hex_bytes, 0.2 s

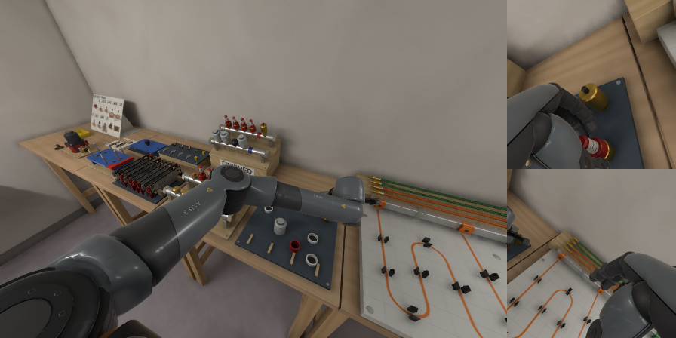R 469 174 101, 0 100 -1, 38 1 93, 96, tips 17 -13 122, 29 106 123, 6 107 125, -18 107 121. L 298 539 444, -1 99 -10, -5 -10 -99, 33, tips 17 -22 124, 26 -72 125, 6 -71 125, -13 -40 67. Base. Head 22 36. Camera 578, 0 58 81, 100 0 0

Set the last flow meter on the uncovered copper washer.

800800800800800800000800800800800800800800800800800800800800800800800800800C337FF7AF7FE7FE82B80080084C7FF800800800800800800800800
